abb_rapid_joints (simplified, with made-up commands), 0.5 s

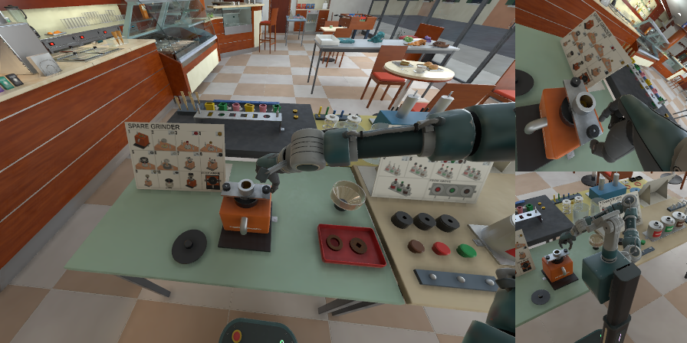R joints 118 35 -122 120 71 -39 54, 482 12 218, -1 0 -100, 75 66 -1, 22, tips 14 21 124, 15 73 125, 6 44 72, -10 40 63, -22 39 57. Torso joints 694. Base. Head 6 46. Camera 134 5 637, 69 7 -72, 10 -99 0
MoveAbsJ [117.5,35.3,-121.9,119.8,71.5,-39.1,54.2], v10, fine, tool0;
g_MoveTo 22.4;
Set_thumb [14.2,21.0,123.9];
Set_index [15.4,72.7,125.4];
Set_middle [6.1,44.1,71.8];
Set_ring [-10.0,40.3,63.3];
Set_little [-21.6,38.9,57.2];
Set_torso [694.1];
Set_base [0.0,0.0,0.0];
Set_head [5.7,45.9];

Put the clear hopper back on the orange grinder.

g_MoveTo 71.2;
Set_thumb [14.6,-7.7,124.5];
Set_index [21.0,101.4,125.2];
Set_middle [5.1,81.7,121.1];
Set_ring [-10.0,39.7,65.4];
Set_little [-21.1,38.9,58.1];
